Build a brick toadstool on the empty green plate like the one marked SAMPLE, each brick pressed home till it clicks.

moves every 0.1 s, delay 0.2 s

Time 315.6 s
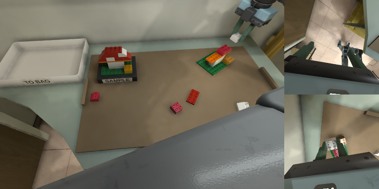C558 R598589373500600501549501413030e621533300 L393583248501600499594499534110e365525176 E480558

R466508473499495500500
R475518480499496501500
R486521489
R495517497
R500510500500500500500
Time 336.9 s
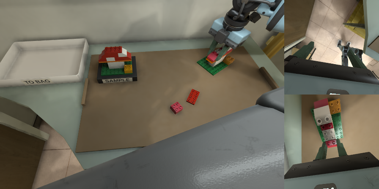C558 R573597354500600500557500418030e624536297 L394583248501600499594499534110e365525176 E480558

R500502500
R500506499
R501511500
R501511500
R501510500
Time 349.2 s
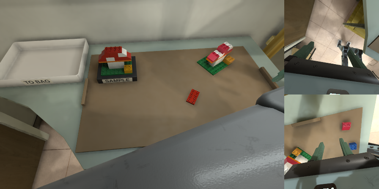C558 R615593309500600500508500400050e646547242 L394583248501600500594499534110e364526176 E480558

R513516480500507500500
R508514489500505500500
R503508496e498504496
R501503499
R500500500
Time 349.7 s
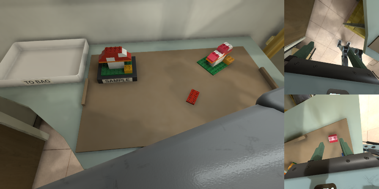C558 R623601297500600500495500400050e644550223 L393583248501600500594499534110e364526177 E480558

hold
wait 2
R497504498
R495508497
R497513497
R500517499
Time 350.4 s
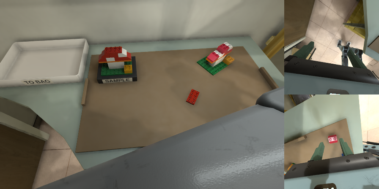C558 R622602297500600500495500400050e643551223 L393583248501600499594499534110e364525176 E480558

R500516500
R500513500e499504502
R500507500
R500502500
hold
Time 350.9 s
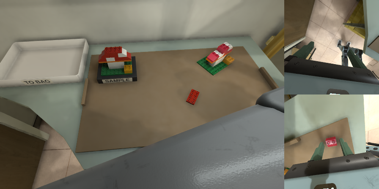C558 R622610296500600500495500400050e643551222 L393583248501600499594499534110e364525176 E480558

R500500500500499500460
R500500500500499500460
R500500500500500500460
R500500500500500500468
hold
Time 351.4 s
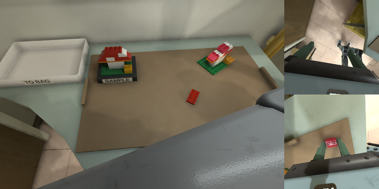C558 R622610296500600500496500400032e643552222 L394583248501600500594499534110e364525176 E480558

hold
R500496500
R499488501500498500500
R496478505500496500500
R492470510499493500500e504496515
R485468518499491500500e505496529
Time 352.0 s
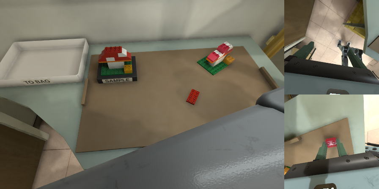C558 R621606296500600501497501400031e643551222 L394583248501600499594499534110e364525176 E480558

R477470528500490500500e506494540
R472475535500489500500e504492551
R470479538500489500500
R469484539500489500500
R468488539500489500500
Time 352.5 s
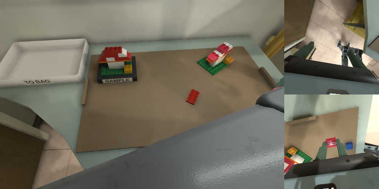C558 R611591310500600500515500401031e646548239 L393583248501600499594499534110e364525177 E480558

R467490540500489500500
R467490541501489500500
R467491540501489500500
R467492540500489500500
R467493540500489500500
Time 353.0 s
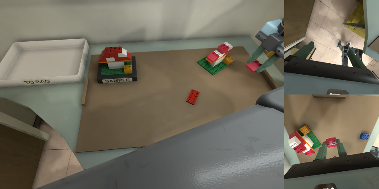C558 R594585331500600500535500406031e641540269 L393583248501600499594499534110e364525176 E480558

R467495541501488500500e473487542 Le500500499
R471502537501489500500
R477510529501491500500
R486517518500494500500
R494517508
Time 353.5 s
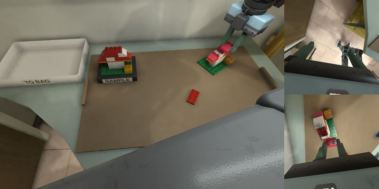C558 R577584352500600500553499415031e628533292 L394583248501600499594499534110e365525176 E480558

R499512501
R500506499
hold
hold
R503501502
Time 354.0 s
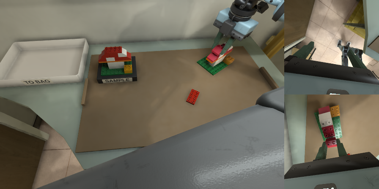C558 R575590355501600500556499417031e624534297 L393583248501600499594499534110e364525176 E480558

R505504503
R504506503
R502506502
R501503500
R501501499
R501500500
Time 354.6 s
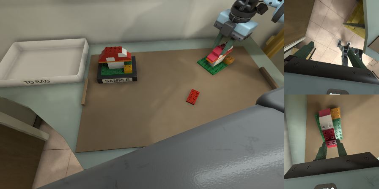C558 R576592356500600500557499417031e624535297 L393583248501600500594499534110e364525176 E480558

R500500502500500500500
R499500501
R500502500
R500507499
R500512499
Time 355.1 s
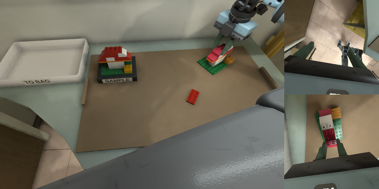C558 R576592357500600500556500417031e624535297 L394583248501600500594499534110e364525176 E480558

R500513499
hold
R501505499
R501497499
R500496499
